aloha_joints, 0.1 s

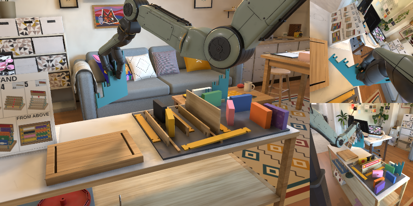R joints 33 34 79 2 -74 -23, 688 -376 251, -5 -20 -98, 97 -23 0, 0, tips 21 45 148, 28 65 150, 5 63 148, -16 60 145. Torso joints 765. Base. Camera 361 488 469, 19 -92 -35, -98 -19 -4
[0.572, 0.591, 1.375, 0.043, -1.289, -0.404, 0.00, 0.021, 0.045, 0.148, 0.028, 0.065, 0.150, 0.005, 0.063, 0.148, -0.016, 0.060, 0.145, 0.765, 0.000, 0.000, 0.000]

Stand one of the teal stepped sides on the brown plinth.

[0.575, 0.590, 1.377, 0.046, -1.290, -0.406, 0.00, 0.020, 0.068, 0.139, 0.026, 0.047, 0.143, 0.006, 0.058, 0.147, -0.015, 0.056, 0.144, 0.765, 0.009, 0.000, 0.076]
